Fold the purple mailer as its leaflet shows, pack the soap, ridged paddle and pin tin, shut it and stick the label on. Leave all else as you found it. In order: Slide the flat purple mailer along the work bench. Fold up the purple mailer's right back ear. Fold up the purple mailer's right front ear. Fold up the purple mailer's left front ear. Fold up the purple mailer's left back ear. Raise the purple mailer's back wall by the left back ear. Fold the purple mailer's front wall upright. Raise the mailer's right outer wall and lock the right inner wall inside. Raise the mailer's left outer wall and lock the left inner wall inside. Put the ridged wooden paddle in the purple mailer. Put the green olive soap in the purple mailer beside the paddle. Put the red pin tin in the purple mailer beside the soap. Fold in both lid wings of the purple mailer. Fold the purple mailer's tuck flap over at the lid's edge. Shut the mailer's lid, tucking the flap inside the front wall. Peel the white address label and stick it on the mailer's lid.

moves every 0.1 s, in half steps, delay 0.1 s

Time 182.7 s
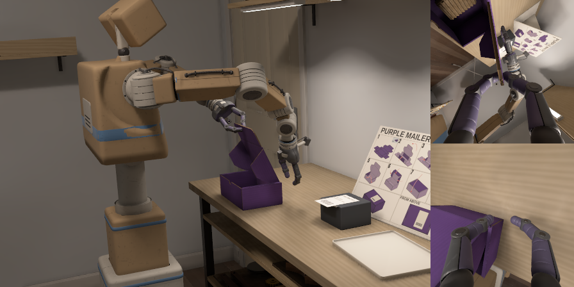C511 R558627733509590543542536417030t500476646i500523647e521535664 L519585763552545428581447526000t500508646i500493647e445532852

R491498518 L481508494504500488500
R482498541 L466518490506500477500t500476486i500534477
R476498563 L458524488508500470500i500533478
R474500574 L455528488512500468500
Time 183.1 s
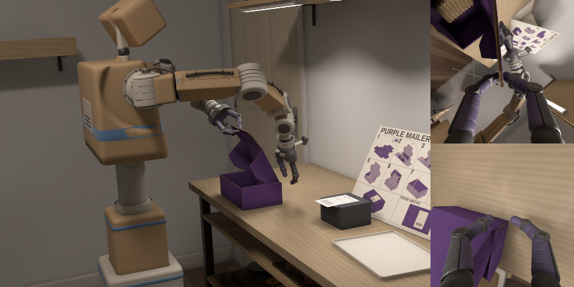C511 R555627741509590543542536417030t500476646i500523647e520536670 L514587761559540429573435524000t500507645i500494646e443538854

R472502583 L454532486512500468500
R469502582 L459526487509500472500
R471502574 L475514493505498482500
R473504560 L491504497
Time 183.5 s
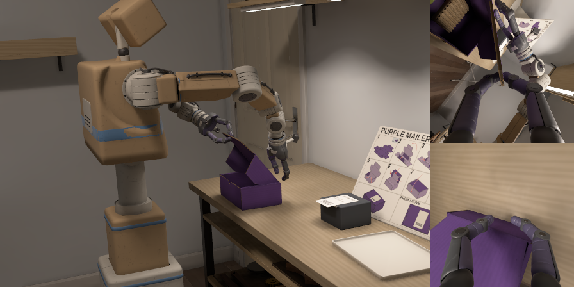C511 R550628758509590543542536417030t500476646i500523647e517539684 L507593759566533432559422519000t500507646i500494646e439548855

R476508539 L498500497
R478514520 L498500497502500496500e506496498
R479516508 L494510495508500480500
R482514503 L493520493513500462500
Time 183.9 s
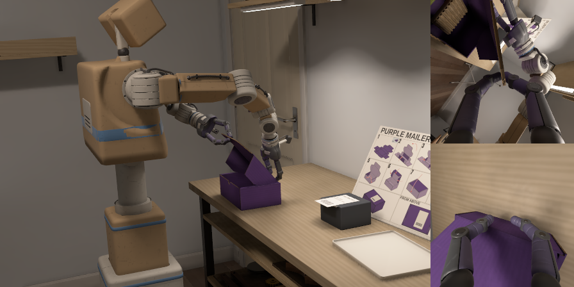C511 R545631764509590543542536417030t500476646i500523647e514542690 L506594759568530433554418518000t500507646i500494646e439550854

R488506501 L489530495518500449500
R494500499 L489532495519500440500
L496540498520498437500
Rt500499500 L506544501521498439500
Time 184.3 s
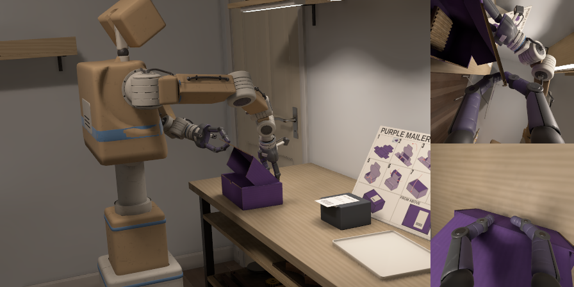C511 R544632765510590543541536416030t500477646i500523647e514543690 L504599758575510434518402506000t500508646i500495646e435568850

L516544506518498446500e501562460
L520542508516498453500e508552458
L522540507513498459500
R493498497500498500500 L523536508512498465500
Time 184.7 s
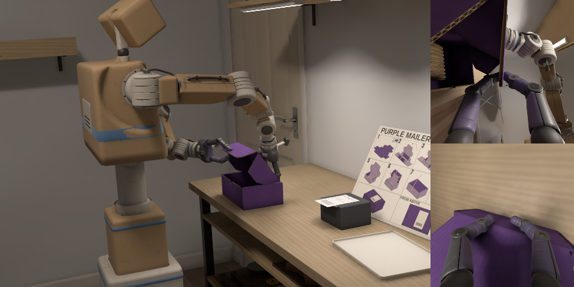C511 R544632765510590543541536416030t500477646i500523647e514543690 L507607759575491435483402495000t500507646i500494646e435579842

L523532508509498472500
L523526508507498478500
R495500496 L515516504505498489500
L506504501
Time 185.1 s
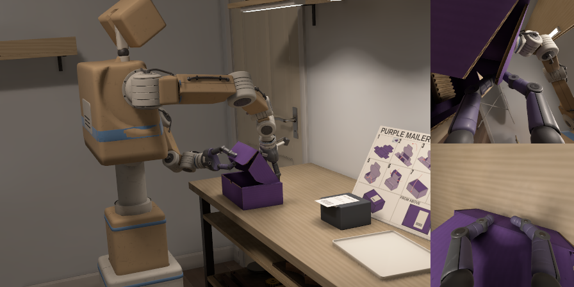C511 R544632765510590544542536417030t500477646i500523647e514543690 L511612761573482434467406490000t500507646i500494647e436586836

L493490497497498509500
L484478494493500522500
L478470493490500531500
L477466492489500537500
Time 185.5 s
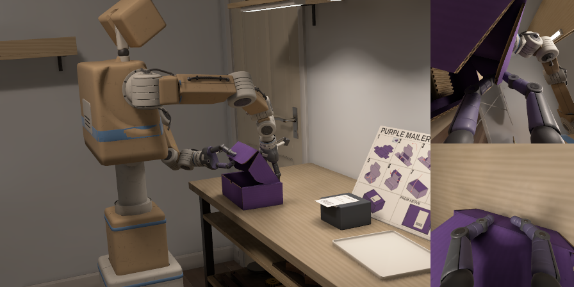C511 R544632765510589544542536417030t500477646i500523647e514543690 L509609760576488435479402493000t500507645i500494647e435581841

L480466492487500541500
R495498496t500499500 L484468494487500538500e503454532
L489478495493502525500
L495490496497502509500
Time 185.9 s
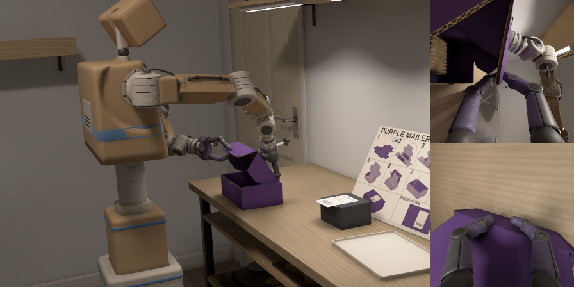C511 R544632765509590543542536417030t500476646i500523647e514543690 L506604759577502436504400501000t500507645i500494647e435573847

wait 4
L499498496
hold
L501500497
hold
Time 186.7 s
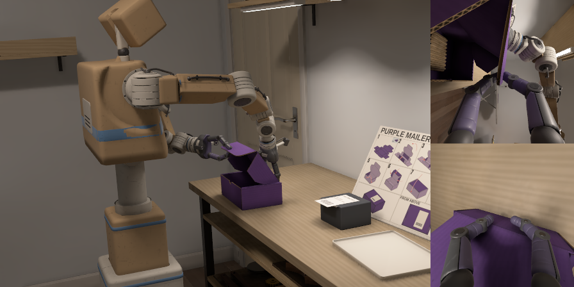C511 R544632765509590543542536417031t500476646i500523647e514543690 L506604759576503436505400501000t500507645i500494647e435573847

L501498497
Rt500501500
L499496496498500504500t500488494i500519490
L497494495497500509500t500501500i500501500
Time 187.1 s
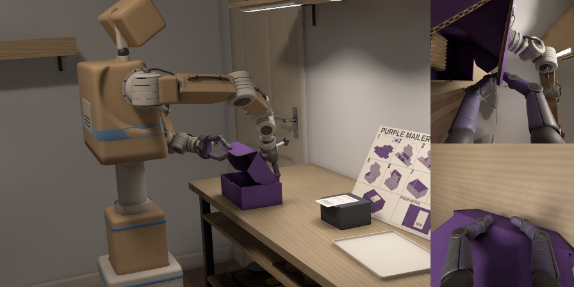C511 R544632765509590543542536417030t500477646i500523647e514543690 L506604759576503436506400502000t500507645i500493647e435573847

L493490493496500515500t500502500i500498500
L492490491495502518500t500504500i500496500
L483490490494502519500t500509499i500489499
L472488488493500522500t500523499i500477499
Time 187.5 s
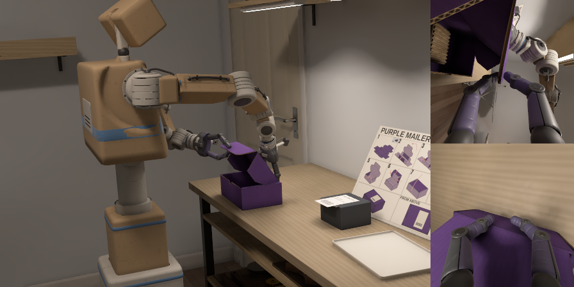C511 R544633765509590543542536417030t500477646i500523647e514543690 L504603758575510435518402506006t500512646i500489647e435570849

L470478489490500531500t500520500i500480500
L484460491484502547500t500512500
L503446498482502561500i500495500e533388526
L518438502479502568500e541358520
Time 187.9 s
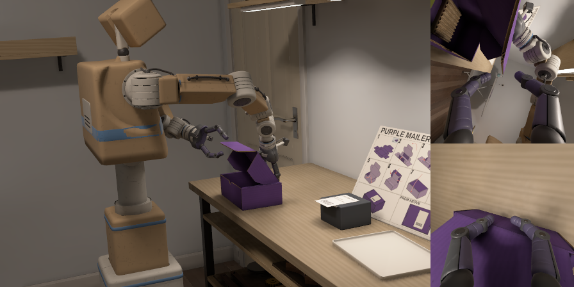C511 R544633765509590543542536417030t500477646i500523647e514543690 L501596757569526432547413515044t500531646i500470647e437558854

L536448509479500568500
L549472515481500564500
L556488517485500559500
L550502516487500548500
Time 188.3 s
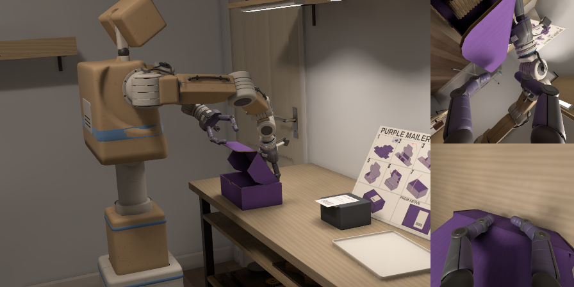C511 R544633765509590543542536417030t500477646i500523647e514543690 L510590760553544427580446525044t500531646i500470646e444536853

L536504509491500533500
L517500503
hold
hold
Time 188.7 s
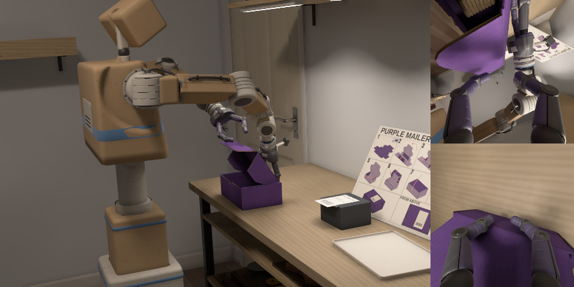C511 R544633765509590543542536417030t500477646i500523647e514543690 L515591761546548425587459527044t500531646i500470646e447534851

hold
R498498494 L502512499499500503500
R500498490500502500500 L504526499497500507500
L495532496
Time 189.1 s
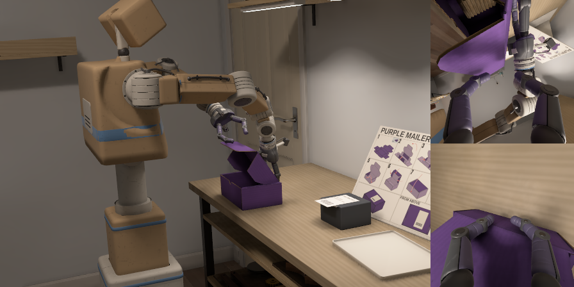C511 R544633764509590543542536416030t500477646i500523647e514543689 L515594762545549425588461527044t500531646i500470646e447536850

L483534493e505516497
L477534492e503516498
L480536492e505526494
L485536493
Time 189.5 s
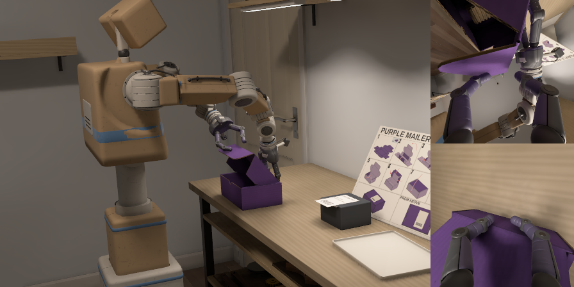C511 R544633764510590543541536416030t500477646i500523647e515543689 L512601761544549425588462528043t500531646i500471646e448540850

L491540494
L498542497502500499500i500498501
L504540499502500496500
L511536502503500493500
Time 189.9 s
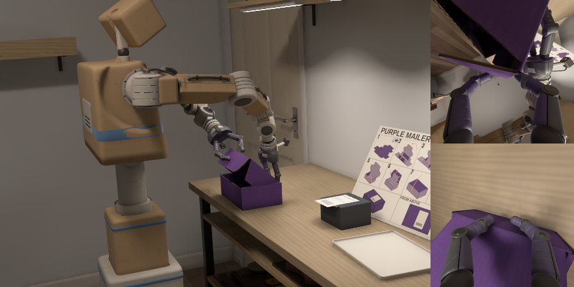C511 R544633764510590543541536416030t500477646i500523647e514543689 L511610760544549425588461527045t500531646i500469647e448546849

L514532503
Rt500499500 L511528502
L510524500501498502500i500502500
L507514500i500503500
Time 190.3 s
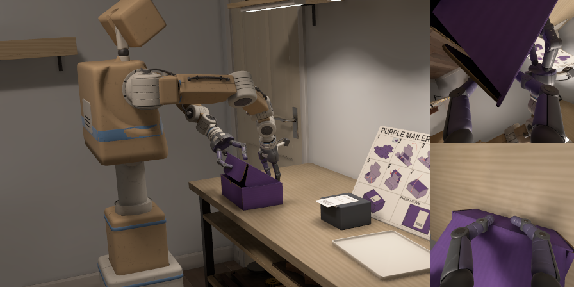C511 R544633764510590543541536416030t500477646i500523647e514543689 L514617761545549425588460527048t500531646i500467647e450550847

Li500504500
Li500505500
Li500506500
L502500499t500502500i500504499
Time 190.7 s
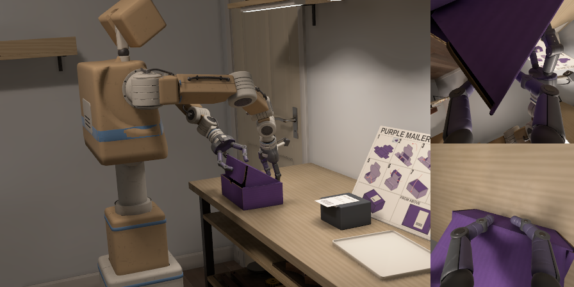C511 R544633764510590543541536416030t500477646i500523647e514543689 L514617761545549425588461527047t500531646i500467647e450551847

L502508499500500500500
L502516499
L499520498
L493520497i500504500
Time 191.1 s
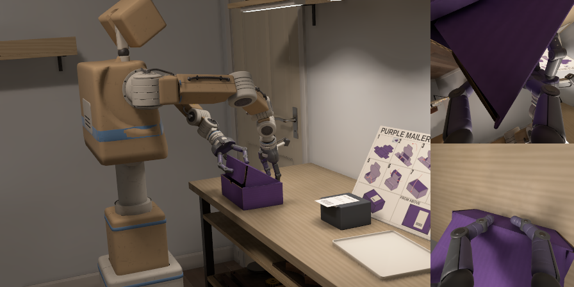C511 R544633764510590543541536416030t500477646i500523647e514543689 L514621761544549425588461527050t500533646i500467647e450553846

L481512494499498503500
L472506491497498507500t500495500i500507499
L469506490497500509500t500489498i500513497
R501494497 L469512487498500511500t500481496i500521495
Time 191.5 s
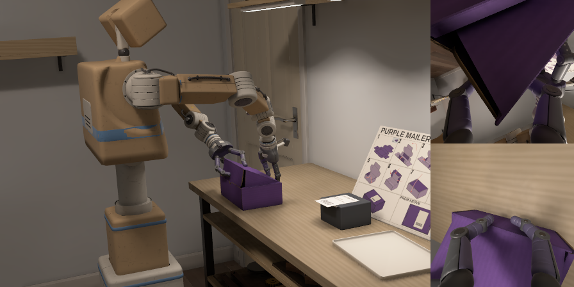C511 R544633764509590543541536416030t500476646i500523647e514543689 L510623760543549424589464528051t500536646i500468647e448555847

R510482493 L473520489498500511500t500480495i500523493e505504494
R520472486 L480528492498500508500t500488498i500512497
R528466466 L489528495499500506500t500492499i500507499
R528468442 L495528496t500496500i500504500
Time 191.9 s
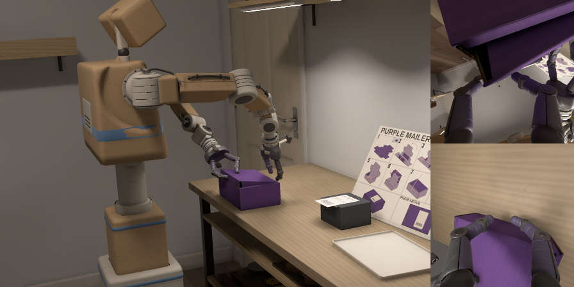C511 R548628761510590543541536416030t500476646i500523647e516540687 L506628758541550424591470529027t500524644i500480644e449557846

R522472419 L499522498t500498500i500501501
R519478404 L500528500t500499500i500498502
R519482397 Lt500499501i500495503
R518484400 Lt500499501i500493504
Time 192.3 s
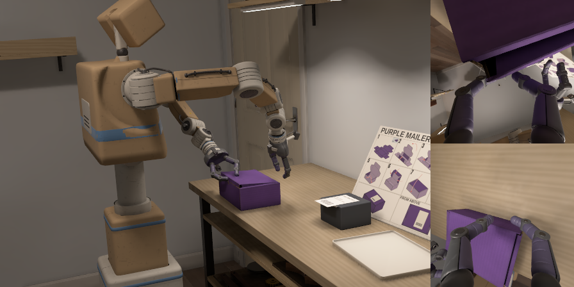C511 R552623742510589543541536416030t500476646i500523647e520534669 L505629758541549423591470529024t500526645i500485642e449558845

R515486416 Lt500499500
R510488437 Li500490505
R505492465
Lt500500501
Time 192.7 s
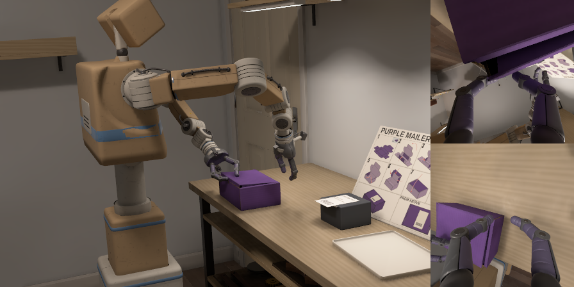C511 R555621729510589544541536416030t500476646i500523647e520531657 L506629758540549422591471529024t500526645i500485641e449558845

hold
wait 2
Li500489505
R502498499
hold
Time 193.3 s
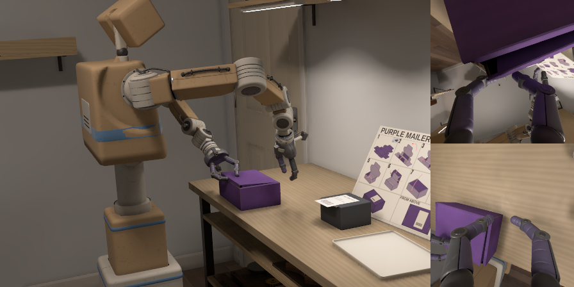C511 R555621729510590543541536416030t500476646i500523647e520531658 L506629758540549422591471529024t500526646i500485641e449558845

hold
R499498498
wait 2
L501514504502500513500
L499504506499498523500
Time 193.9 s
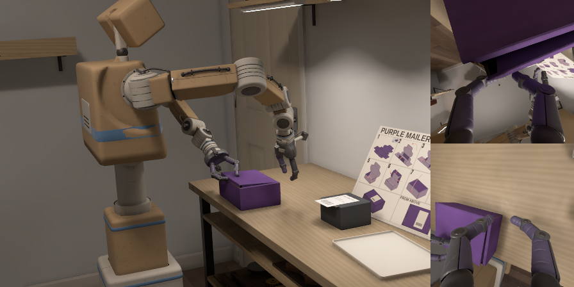C511 R555621729510590543541536416030t500476646i500523647e521531658 L506629758539550422592473529025t500526646i500485642e449558845

L496496505495498528500
L491490501494500526500
L489496498497500517500t500506499i500487502
L488504496t500506500
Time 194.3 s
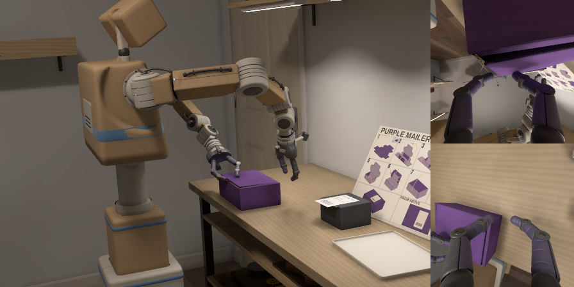C511 R556621729510590543541536416030t500476646i500523647e520531657 L505628759531553421595490530036t500527646i500474646e450556845

L489510495t500506500
L492514498501500497500t500504500
hold
Lt500502500
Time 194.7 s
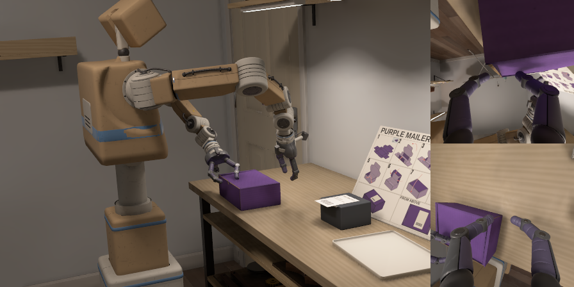C511 R555621729510590543541536416030t500476646i500523647e520531657 L504630758531552421595489530047t500533646i500469646e450557845

hold
hold
R503494473509510506500t500502499i500496499 L496484505t500496500i500504500
R509490443520520511500t500506498i500490497 L494466509501500502500
R513486413527528515500t500503499i500496499 L497452507504500502500t500495500i500504500
